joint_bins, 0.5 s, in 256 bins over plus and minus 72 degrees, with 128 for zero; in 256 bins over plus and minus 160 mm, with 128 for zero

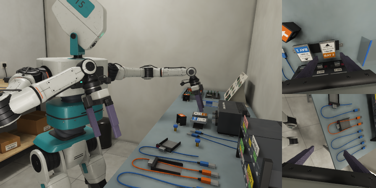R joints 78 42 -62 128 -103 103 -3, 417 -139 150, 33 9 -94, 94 -16 31, 128. L joints 64 80 -55 61 84 -75 -4, 473 697 84, 33 10 -94, -31 95 -1, 94. Torso joints 357. Base. Camera 968 -674 478, -58 78 -22, 80 60 4

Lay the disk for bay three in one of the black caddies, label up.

128 128 128 128 128 128 128 255 121 128 126 129 131 135 129 187 128 128 128 128
